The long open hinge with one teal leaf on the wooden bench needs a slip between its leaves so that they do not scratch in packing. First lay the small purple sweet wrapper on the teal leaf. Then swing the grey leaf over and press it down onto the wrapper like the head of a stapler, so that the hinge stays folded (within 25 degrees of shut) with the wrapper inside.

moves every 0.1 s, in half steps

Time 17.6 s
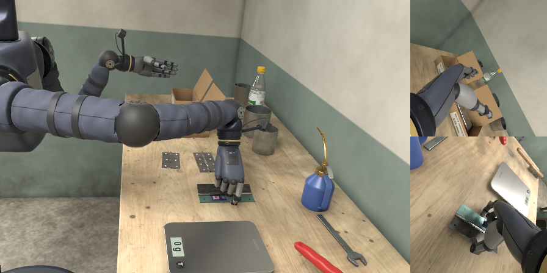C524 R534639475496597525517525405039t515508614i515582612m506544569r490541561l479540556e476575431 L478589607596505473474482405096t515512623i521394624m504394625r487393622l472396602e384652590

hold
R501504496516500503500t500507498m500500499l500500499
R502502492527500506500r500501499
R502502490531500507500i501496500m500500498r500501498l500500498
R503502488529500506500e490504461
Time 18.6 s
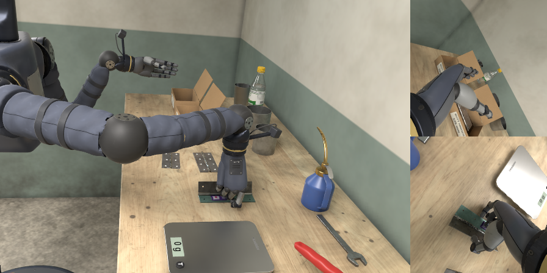C524 R534637473491583554514555418034t515512613i515578612m506544567r490542559l478540553e473578417 L478590606596505473474482405096t515512623i521394624m504394625r487393622l472396602e384652590

R500504498506498501500
R500506498506500501500
R503506497506500501500
R501506496506500501500i500499499
R500508498506500501500
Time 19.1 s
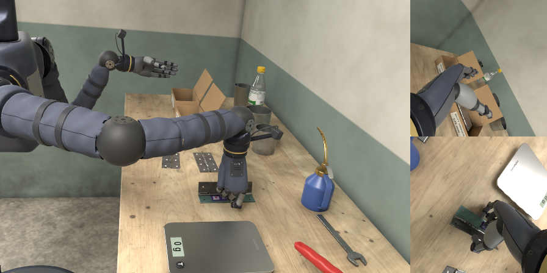C524 R534636473490581558514559421032t515514612i515577612m506545566r490542558l478540553e472579415 L478590607596505473474482405096t515512623i521394624m504394625r487393622l472396602e384652590

R500508498506500501500i500500499
Rt501502499
R500508498503500503500t501503499
R501508496i500501500
R501508496504500501500
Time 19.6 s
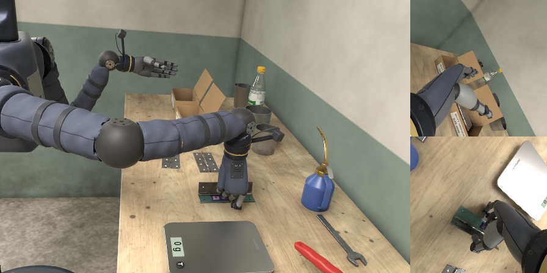C524 R535636472490579560514561422031t515514611i516575610m506545566r490542558l478540553e472579415 L478590607596505473474482405096t515512623i521394624m504394625r487393622l472396602e384652590

R501508494504500501500
R501508494
R504508493t500502499i500502500m500500501
R504508493t500503499
R502508490i500502500
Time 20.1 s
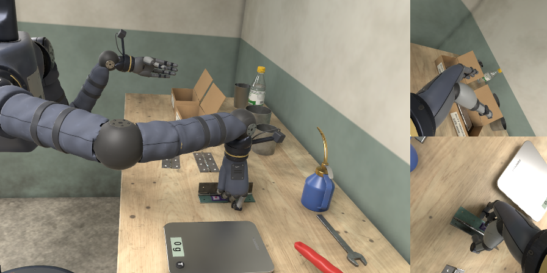C524 R535636472489578562514562423030t515514611i516574610m506545566r490542558l478540553e471579414 L478590607596505473474482405096t515512623i521394624m504394625r487393622l472396602e384652590

R503508488t502507495i501498497m500500499
R503508488i500499497m500500499
R503506488496500499500i500499498
R502502490492500498500t501504499i500499499
R502496490488500499500i500499500
